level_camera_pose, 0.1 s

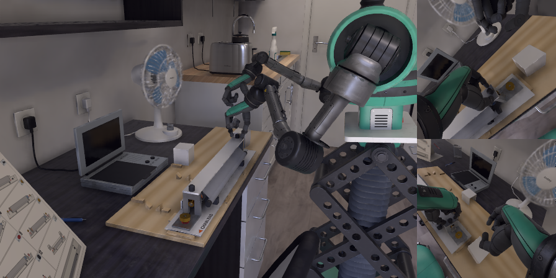R 108 340 1347, 4 94 -35, -100 1 -8, 9, tips 17 30 107, 18 65 108, 6 43 74, -10 40 66, -22 39 59. L 103 406 1221, -2 100 0, 87 1 -50, 12, tips 15 -27 124, 15 -67 126, 7 -42 69, -10 -42 60, -22 -41 55. Base. Camera 511, 0 33 94, 100 0 0
R527585587504594465400501492009t500500500i500500500m500500500r500500500l500500500 L526601555498600500587501450012t500500500i500500500m500500500r500500500l500500500 B500500500

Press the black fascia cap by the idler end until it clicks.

Rt500500501i499499500l501500500 Lm500500502r500500502l500500502
